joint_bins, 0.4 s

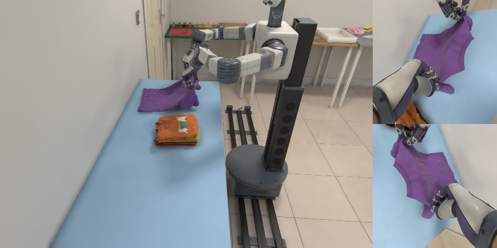R joints 73 44 -73 113 69 -78 27, 503 -115 144, -15 -15 -98, 75 62 -21, 0, tips 16 46 122, 21 58 125, 4 55 124, -12 52 121, -27 53 109. L joints 92 46 -96 118 71 -68 45, 483 118 142, -17 13 -98, -83 51 21, 0, tips 16 -40 123, 21 -55 125, 4 -55 125, -12 -51 122, -28 -53 109. Torso joints 655. Base. Camera 428 1546 816, 5 -83 -55, -100 -7 1

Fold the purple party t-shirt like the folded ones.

115 135 125 148 114 137 142 0 128 128 128 128 128 128 128 128 128 128 128 128 128 128 128 117 129 124 145 108 132 147 0 128 128 128 128 128 128 128 128 128 128 128 128 128 128 128 128 128 128 128
